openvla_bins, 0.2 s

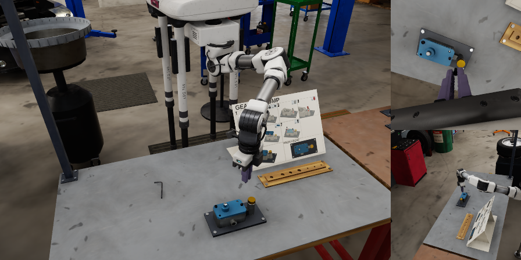R 173 159 996, 3 83 56, 64 -45 63, 8. Base. Camera 872, -3 -83 -55

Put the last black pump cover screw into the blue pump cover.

98 141 113 128 119 121 0 128 128 128
